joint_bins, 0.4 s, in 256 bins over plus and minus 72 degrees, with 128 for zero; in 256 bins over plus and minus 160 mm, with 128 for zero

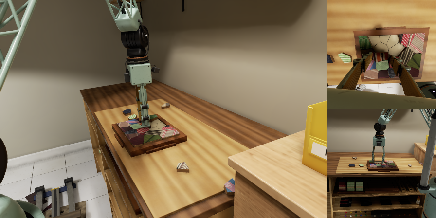R joints -45 33 115 0 32 54, 512 475 868, 0 0 -100, -17 -99 0, 73. Torso joints 35. Base. Camera 234 -412 1230, 37 87 -33, 91 -41 -7

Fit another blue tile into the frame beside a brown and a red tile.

125 129 123 128 132 135 118 128 128 128 128
